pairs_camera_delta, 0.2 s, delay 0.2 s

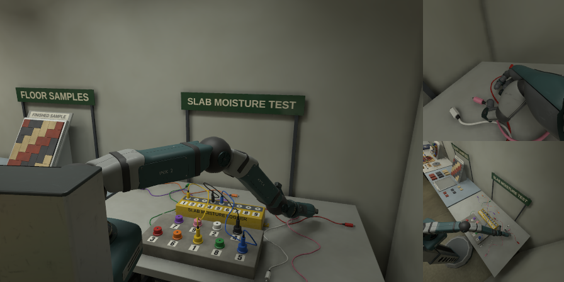R 369 294 1126, 14 40 90, 98 4 -17, 17, tips 17 24 106, 17 70 107, 6 44 74. Base. Camera 597, 0 -97 -25

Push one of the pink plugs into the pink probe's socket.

position x=+6 y=+5 z=+42 rotation rx=+0.0 ry=-1.8 rz=-0.3 thumb thumb_x=+0 thumb_y=+0 thumb_z=+0 index index_x=+0 index_y=+0 index_z=+0 middle middle_x=+0 middle_y=+0 middle_z=-1 | base forward=+0 left=+0 turn_left=+0.0
